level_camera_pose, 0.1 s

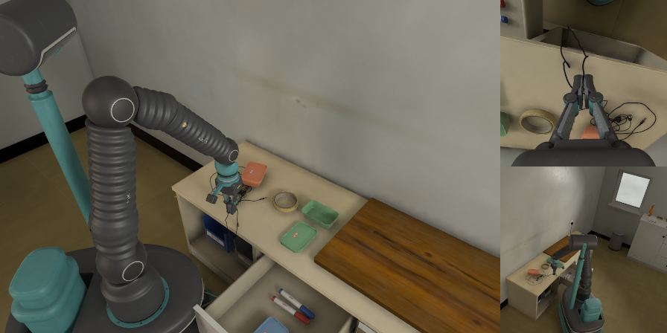R -97 825 846, 0 100 0, -89 0 47, 1. Camera 1282, -3 61 79, 100 4 0
R476706462500600500411500547001

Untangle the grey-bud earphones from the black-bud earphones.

R476707462500600500411500546000
